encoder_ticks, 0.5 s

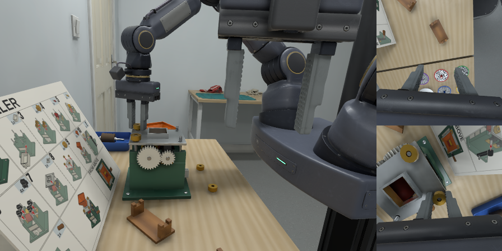R joints -8 46 7 88 -30 55 -32, 520 -112 157, 0 0 -100, 90 -44 0, 24. L joints 36 5 27 107 -24 67 -105, 374 331 292, 0 0 -100, -96 27 0, 60. Torso joints 528. Base. Camera 490 552 345, -16 -95 -27, -99 15 6
1960,2573,2128,3048,1702,2669,1688,24,2456,2107,2358,3268,1772,2810,852,60,528,0,0,2048

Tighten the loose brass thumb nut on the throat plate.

1846,2573,1955,3050,1849,2634,2317,12,2456,2107,2358,3269,1773,2809,852,60,528,0,0,2048
